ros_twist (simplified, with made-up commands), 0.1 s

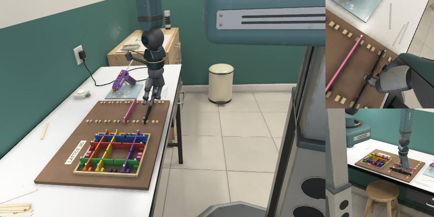R 407 -93 814, -3 60 -80, 4 -80 -60, 0, tips 45 46 119, 21 48 121, 6 40 64. Base. Camera 38 565 1219, 39 -78 -50, -91 -40 -8

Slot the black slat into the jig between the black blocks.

twist: {linear: {x: -0.002, y: 0.001, z: -0.051}, angular: {x: 0.00, y: 0.00, z: 0.00}}
gripper: {position: 0.000}
thumb: {thumb_x: 0.000, thumb_y: 0.000, thumb_z: 0.000}
index: {index_x: 0.000, index_y: 0.000, index_z: 0.000}
middle: {middle_x: 0.000, middle_y: 0.000, middle_z: 0.000}
cmd_vel: {linear: {x: 0.000, y: 0.000}, angular: {z: 0.00}}
